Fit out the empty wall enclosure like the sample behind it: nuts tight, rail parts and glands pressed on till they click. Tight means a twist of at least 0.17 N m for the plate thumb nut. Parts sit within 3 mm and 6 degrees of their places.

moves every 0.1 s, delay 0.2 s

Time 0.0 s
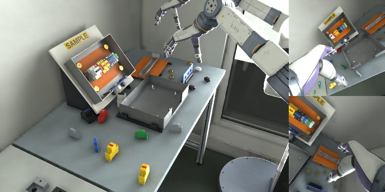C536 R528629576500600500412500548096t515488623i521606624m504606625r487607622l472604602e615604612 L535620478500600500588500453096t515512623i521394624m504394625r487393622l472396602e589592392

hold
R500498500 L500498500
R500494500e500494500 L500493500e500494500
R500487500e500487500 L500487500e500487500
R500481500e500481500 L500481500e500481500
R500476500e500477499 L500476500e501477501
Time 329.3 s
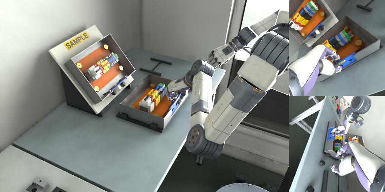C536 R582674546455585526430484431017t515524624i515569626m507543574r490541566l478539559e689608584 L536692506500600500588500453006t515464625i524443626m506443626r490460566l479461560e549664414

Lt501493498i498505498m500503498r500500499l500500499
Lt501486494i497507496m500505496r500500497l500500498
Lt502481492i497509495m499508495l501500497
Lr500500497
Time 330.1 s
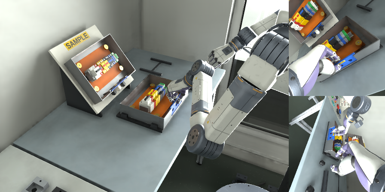C536 R582674546455585526430484431017t515524624i515569626m507543574r490541566l478539559e689608584 L536691506500600500588500453000t515460624i524447626m506446625r490460562l479461556e549664414

L500478500
L500474500i497510496r500499498l500499498
L500473500e491496511
L500474500e490495511
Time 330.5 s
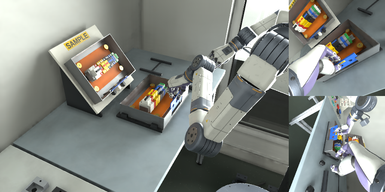C536 R582674546455585526430484431017t515524624i515569626m507543574r490541566l478539559e689608584 L536683506500600500588500453000t515461624i524447626m506447625r490460558l479460553e547664418

L492479492500499501500r499499499l500499499
L480487476501497501500
L470493464501495502500
L466497459501494502500r500499499
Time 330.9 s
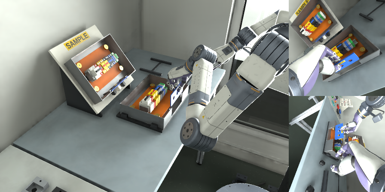C536 R582674547455585526430484431017t515524624i515569626m507543574r490541566l478539559e689608584 L534673504499600500589501454000t515461624i524447626m506447625r490459557l478459552e543661416

L465499458501493503500
L465500459501493503500e494481452
L466500460501493503500e495478453
L465500459501493503500
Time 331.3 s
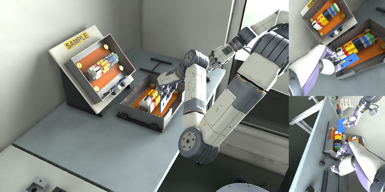C536 R582674546455585526430484431017t515524624i515569626m507543574r490541566l478539559e689608584 L521672489497600502592504461000t515461624i524447626m506447625r490458556l478459551e541657402

L465500459501493503500
L464501460501493503500
L461503467500493503500
L456507475500493504500e498483483
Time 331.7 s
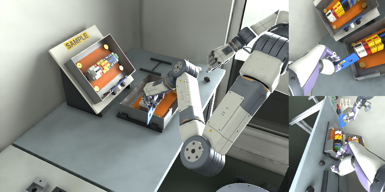C536 R582674546455585526430484431017t515524624i515569626m507543574r490541566l478539559e689608584 L506672472492600503595508471000t515461624i524447626m506447625r490458556l478459551e540648383

L452511488500493504500
L452515502501493503500
L453518513501493503500
L455519520500494504500
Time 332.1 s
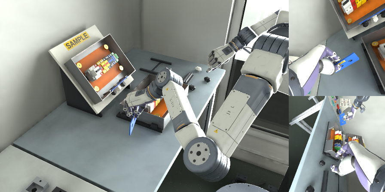C536 R582674546455585526430484431017t515524624i515569626m507543574r490541566l478539559e689608584 L487675462487599502597513481000t515461624i524447626m506447625r490458556l478459551e539641375

L457519524500494504500
L458520525500493504500
L461521524501494504500
L467522521501495503500e492507536
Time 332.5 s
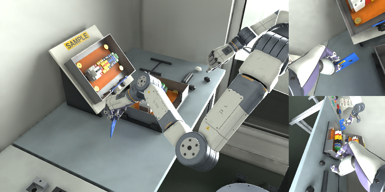C536 R582674546455585526430484431017t515524624i515569626m507543574r490541566l478539559e689608584 L468683468483599502598517490000t515461624i524447626m506447625r490458556l478459551e536648389

L479517514500496502500
L491508508
hold
L501499501
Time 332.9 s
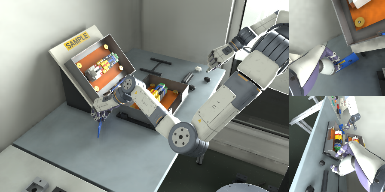C536 R581674546455585526430484431017t515524624i515569626m507543574r490541566l478539559e689608584 L454692476480598501598520498000t515461624i524447626m506447625r490458556l478459551e533652404

hold
L500501500500500501500
L500504500499500502500
L501506501499500503500
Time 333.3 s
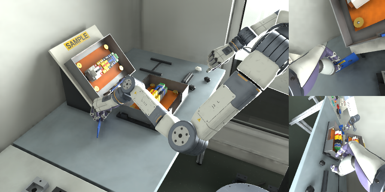C536 R582674546455585526430484431017t515524624i515569626m507543574r490541566l478539559e689608584 L453692477479598501598521498000t515461624i524447626m506447625r490458556l478459551e533652405

L501506501499500503500
L501505501499500503500
L500505501
L500504500
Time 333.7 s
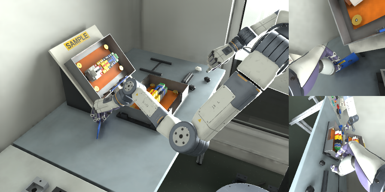C536 R582674546455585526430484431017t515524624i515569626m507543574r490541566l478539559e689608584 L453694477476597499597524498000t515461624i524447626m506447625r490458556l478459551e534653406

hold
hold
L500501500
hold
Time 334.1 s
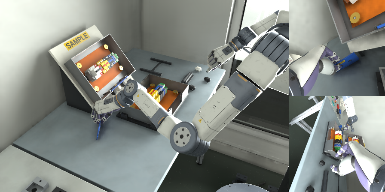C536 R582674546455585526430484431017t515524624i515569626m507543574r490541566l478539559e689608584 L453696477474597499597526498000t515461624i524447626m506447625r490458556l478459551e534653406

hold
L500500500
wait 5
L500500500500500499500t501490497i499506498m500505498
L501501500500500498500t500499500i500501500m500501500
L501501500500500497500t500502500i500498500m500498500
L501501500500500497500t500503500i500495500m500496500
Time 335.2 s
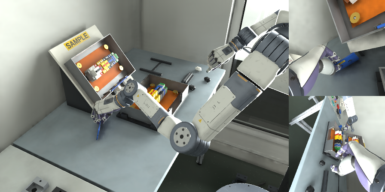C536 R582674546455585526430484431017t515524624i515569626m507543574r490541566l478539559e689608584 L453696477475597499597525498000t515461624i524447626m506446626r490458556l478459551e534653406

L500502500500500497500t500508500i500489500m500490500r500501502l500501502
L500503500500500497500t500521499i500481499m500480499r500501504l500501503
L501504500501500497500t501529500i499477500m500476500
L501504500501500497500t501532500i499470500m500475501r500501506l501501505
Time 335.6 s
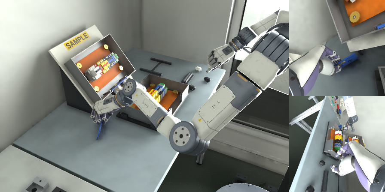C536 R582674546455585526430484431017t515524624i515569626m507543574r490541566l478539559e689608584 L454696477479598499598521498015t514468625i524438626m506439626r490459557l478459552e534653406

L501503500500500497500i500477500m500478500
L501503500500500497500t500511499r500500504l501501504
L501504500500500497500t500502499r500500502l500500502
L501504500500500497500r500500502
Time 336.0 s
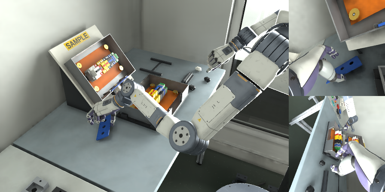C536 R582674546455585526430484431017t515524624i515569626m507543574r490541566l478539559e689608584 L455698477484599500599516498081t515503625i523405626m506407626r490460564l479461558e533653407

L501504500500500497500t500499500l500500501
L501504500500500497500
L500504500500500497500
L500504500501500497500
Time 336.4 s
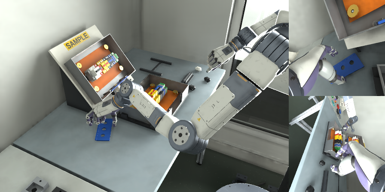C536 R582674546455585526430484431017t515524624i515569626m507543574r490541566l478539559e689608584 L455700477488599500599512498084t515503624i524404626m506404625r490460566l479461559e533653408

L500504499501500497500
L501504499500500497500
L501504500500500497500
L501504500500500497500
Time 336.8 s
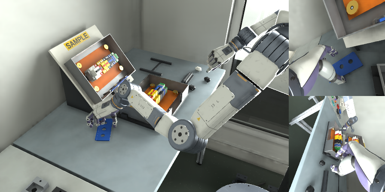C536 R582674546455585526430484431017t515524624i515569626m507543574r490541566l478539559e689608584 L456702477493600500600507498084t515503624i524404626m506404625r490460566l479461560e533653408

L501504500500500497500
L501504500500500497500
L501504500500500497500
L501504500
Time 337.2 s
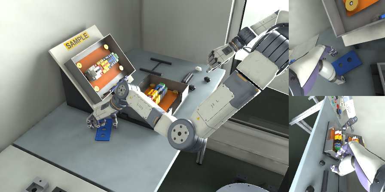C536 R582674546455585526430484431017t515524624i515569626m507543574r490541566l478539559e689608584 L456703477496600500600504498084t515503624i524404626m506404625r490460566l479461560e533653409

L501503500500500499500
L501502500
L501501500
L502500500
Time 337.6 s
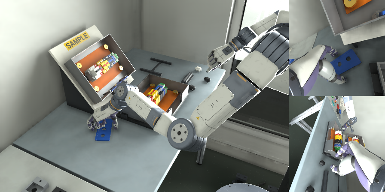C536 R582674546455585526430484431017t515524624i515569626m507543574r490541566l478539559e689608584 L457705477499600500600501498084t515503624i524404626m506404625r490460566l479461560e532653410

L502500500
hold
L501498500
L500493500
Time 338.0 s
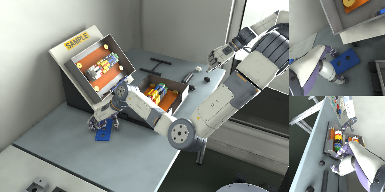C536 R582674546455585526430484431017t515524624i515569626m507543574r490541566l478539559e689608584 L457705477499600500600501498084t515503624i524404626m506404625r490460566l479461560e533653409

L500484500
L500478500
L500484500
L500493500
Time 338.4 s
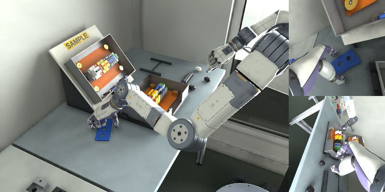C536 R582674546455585526430484431017t515524624i515569626m507543574r490541566l478539559e689608584 L457700477499600500600501498084t515503624i524404626m506404625r490460566l479461560e532652408

L500499500
hold
L500499499499501500500
L501494497495506502500
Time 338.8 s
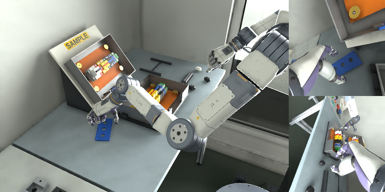C536 R582674546455585526430484431017t515524624i515569626m507543574r490541566l478539559e689608584 L458697477499600500600501498084t515503624i524404626m506404625r490460566l479461560e531651408

L502488495491511505500
L502487494489514506500
L502488494488515506500
L502489495488515506500
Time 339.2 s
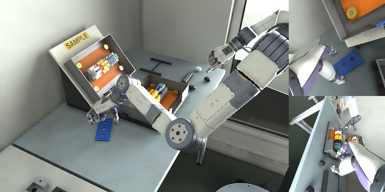C536 R582674546455585526430484431017t515524624i515569626m507543574r490541566l478539559e689608584 L458694475494599492599505487084t515503624i524404626m506404625r490460566l479461560e530649405

L502490496488514506500
L502491496488514506500
L502491496488514506500
L502492497488514506500
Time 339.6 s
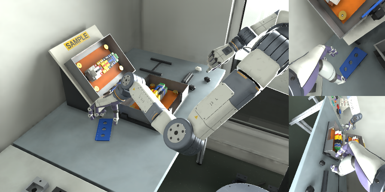C536 R582674546455585526430484431017t515524624i515569626m507543574r490541566l478539559e689608584 L458690473484596478594509468084t515503624i524404626m506404625r490460566l479461560e528647401

L501493497488515506500e493488489
L501493497489515505500
L501493497489514505500
L502494498488514506500
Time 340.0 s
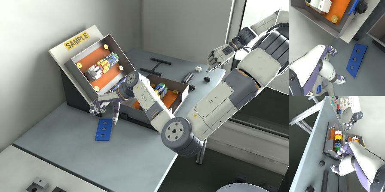C536 R582674546455585526430484431017t515524624i515569626m507543574r490541566l478539559e689608584 L458686471469589467584509447084t515503624i524404626m506404625r490460566l479461560e526642397

L502494497488514506500
L501494497488514506500
L501495497489514506500
L501496498489515506500
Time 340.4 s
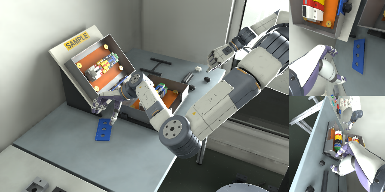C536 R582674546455585526430484431017t515524624i515569626m507543574r490541566l478539559e689608584 L458682469452578460569505427084t515503624i524404626m506404625r490460566l479461560e524637392

L501496498488515506500
L501496498488514506500
L501496498488514506500
L500496498488514506500
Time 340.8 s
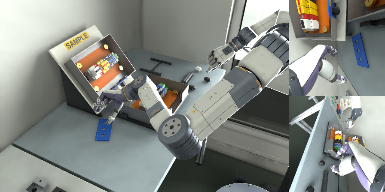C536 R582674546455585526430484431017t515524624i515569626m507543574r490541566l478539559e689608584 L458680468439568459553498415084t515503624i524404626m506404625r490460566l479461560e523634389

L500496498489514506500
L501497498488514506500
L501498498488514506500
L500497498488515505500
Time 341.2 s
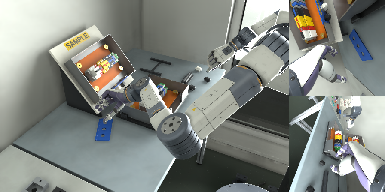C536 R582674546455585526430484431017t515524624i515569626m507543574r490541566l478539559e689608584 L458678468423553464533485407084t515503624i524404626m506404625r490460566l479461560e522629385

L499497498489515505500
L499498498489514506500
L500498499489513506500
L500499499493508504500
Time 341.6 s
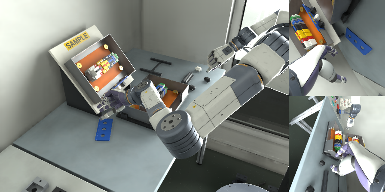C536 R582674546455585526430484431017t515524624i515569626m507543574r490541566l478539559e689608584 L457676467413541472517472406084t515503624i524404626m506404625r490460566l479461560e522625382

hold
hold
L500500500500500499500
hold
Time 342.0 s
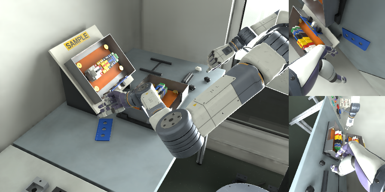C536 R582674546455585526430484431017t515524624i515569626m507543574r490541566l478539559e689608584 L457676467408533479508463407084t515503624i524404626m506404625r490460566l479461560e521623380

hold
L500499499495506503500
L499498499490512505500
L499498498488515506500
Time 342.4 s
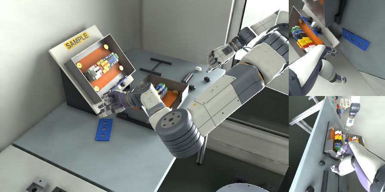C536 R582674546455585526430484431017t515524624i515569626m507543574r490541566l478539559e689608584 L457676467408534480507462408084t515503624i524404626m506404625r490460566l479461560e521622380

L499499499489515506500
L499499499489514506500
L499499499488514506500
L498498498488514506500
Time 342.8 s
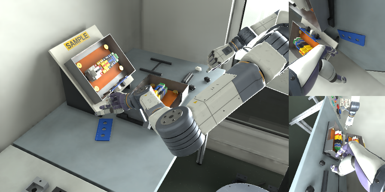C536 R582674546455585526430484431017t515524624i515569626m507543574r490541566l478539559e689608584 L457675467403523495492447415084t515503624i524404626m506404625r490460566l479461560e521617377

L498498499488515506500
L498499499488515506500
L499499499488514506500
L498499499488514506500
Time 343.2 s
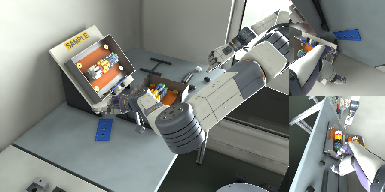C536 R582674546455585526430484431017t515524624i515569626m507543574r490541566l478539559e689608584 L456674467402515513481432429084t515503624i524404626m506404625r490460566l479461560e520613376

L498498499489515506500
L498499499489515506500
L497499499488514506500
L497499500488514506500
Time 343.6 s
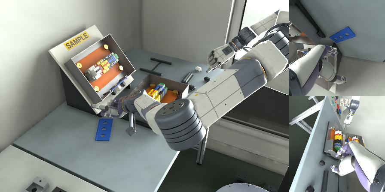C536 R582674546455585526430484431017t515524624i515569626m507543574r490541566l478539559e689608584 L455673468405509531475419447084t515503624i524404626m506404625r490460566l479461560e520608374

L497498499488514506500
L497498499488514506500
L497498500488515506500
L497499500488515506500
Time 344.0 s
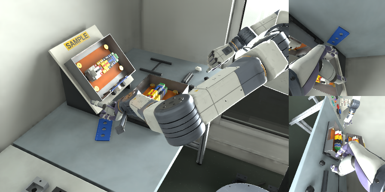C536 R582674546455585526430484431017t515524624i515569626m507543574r490541566l478539559e689608584 L455672468412508547473410465084t515503624i524404626m506404625r490460566l479461560e519606374

L497499500488514506500
L497498500488514506500
L496498500488515506500
L496498500488515506500
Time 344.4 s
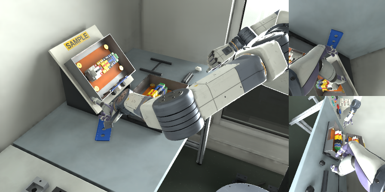C536 R582674546455585526430484431017t515524624i515569626m507543574r490541566l478539559e689608584 L454672469423510563476404486084t515503624i524404626m506404625r490460566l479461560e518602375

L497498500488514506500
L497498501488514506500
L497499501489514506500
L498499501493509504500
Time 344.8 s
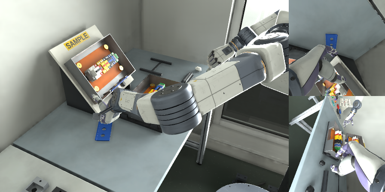C536 R582674546455585526430484431017t515524624i515569626m507543574r490541566l478539559e689608584 L453671469438517577486402510084t515503624i524404626m506404625r490460566l479461560e516598376

hold
hold
hold
Lt505497501i500497499
